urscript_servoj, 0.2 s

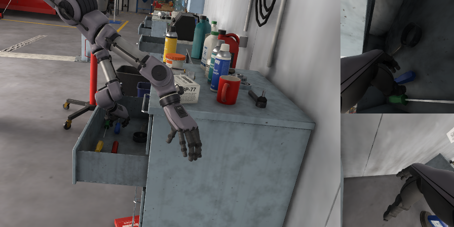R joints 51 -23 12 137 34 -137, 615 94 283, 0 0 -100, 100 0 0, 96, tips 15 -12 123, 26 105 124, 5 106 125, -16 106 122, -40 102 103. L joints -30 6 66 135 59 -87, -33 360 46, -47 16 -87, -36 -93 3, 48, tips 15 -16 124, 23 -78 126, 5 -78 125, -11 -40 67, -27 -37 60. Torso joints 592. Base. Camera 1159 -610 739, -61 70 -37, 72 68 11
servoj([0.8886, -0.4025, 0.2009, 2.3984, 0.5967, -2.3897]) # right
rq_move(0) # right
set_thumb([0.015, -0.012, 0.123]) # right
set_index([0.026, 0.105, 0.124]) # right
set_middle([0.005, 0.106, 0.125]) # right
set_ring([-0.016, 0.106, 0.122]) # right
set_little([-0.040, 0.102, 0.103]) # right
servoj([-0.5292, 0.1053, 1.1470, 2.3494, 1.0311, -1.5205]) # left
rq_move(128) # left
set_thumb([0.015, -0.016, 0.124]) # left
set_index([0.023, -0.078, 0.126]) # left
set_middle([0.005, -0.078, 0.125]) # left
set_ring([-0.011, -0.040, 0.067]) # left
set_little([-0.027, -0.037, 0.060]) # left
set_torso([0.592])
set_base([0.000, 0.000, 0.0000])

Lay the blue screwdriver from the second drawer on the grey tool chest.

servoj([-0.4677, 0.0938, 1.0215, 2.3028, 0.9834, -1.4674]) # left
set_thumb([0.015, -0.015, 0.124]) # left
set_index([0.024, -0.078, 0.126]) # left
set_middle([0.005, -0.079, 0.125]) # left
set_ring([-0.011, -0.040, 0.066]) # left
